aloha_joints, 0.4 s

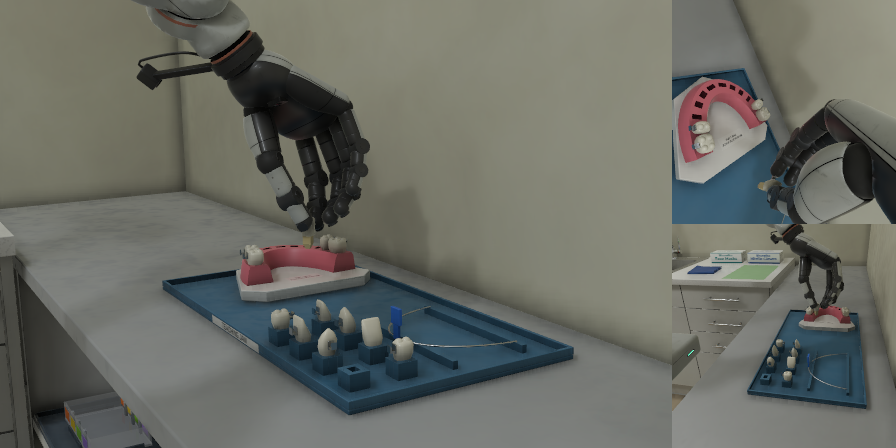R joints -19 6 104 -37 45 -6, 642 127 978, 5 -36 -93, 93 35 -9, 10, tips 21 52 176, 30 83 178, 6 83 178, -18 79 173, -39 82 155. Torso joints 406. Base. Camera 154 -773 1159, 49 85 -19, 86 -51 -2
[-0.327, 0.110, 1.807, -0.642, 0.781, -0.098, 0.07, 0.021, 0.052, 0.176, 0.030, 0.083, 0.178, 0.006, 0.083, 0.178, -0.018, 0.079, 0.173, -0.039, 0.082, 0.155, 0.406, 0.000, 0.000, 0.000]

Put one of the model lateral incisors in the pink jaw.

[-0.439, 0.313, 1.536, -0.508, 0.851, -0.382, 0.05, 0.022, 0.054, 0.175, 0.030, 0.081, 0.177, 0.006, 0.083, 0.178, -0.018, 0.079, 0.173, -0.039, 0.082, 0.155, 0.406, 0.000, 0.000, 0.000]
